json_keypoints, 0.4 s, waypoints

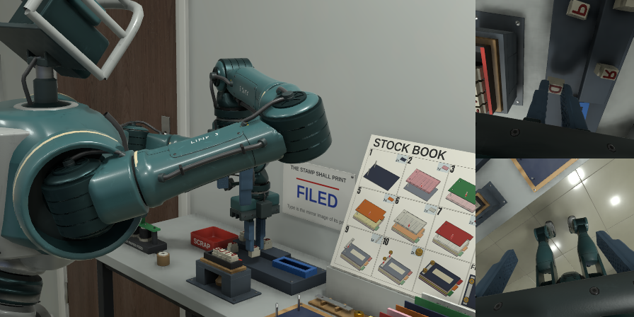R 353 -4 304, 0 0 -100, 0 -100 0, 110. L 514 290 80, 0 0 -100, 96 26 0, 18. Base. Camera -81 -1192 651, 34 91 -22, 94 -35 1
{"right": {"points": [352.6, -4.6, 424.2, 352.7, 60.5, 304.3, 352.6, -69.5, 304.2]}, "left": {"points": [513.9, 290.6, 200.0, 532.4, 295.4, 80.0, 495.8, 285.3, 80.0]}, "base": [0.0, 0.0, 0.000]}

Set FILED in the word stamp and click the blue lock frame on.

{"right": {"points": [352.4, -4.6, 424.3, 352.5, 60.5, 304.4, 352.4, -69.5, 304.3]}, "left": {"points": [494.2, 289.4, 245.4, 509.0, 285.1, 125.4, 479.6, 294.9, 125.4]}, "base": [-0.3, 0.0, 0.000]}
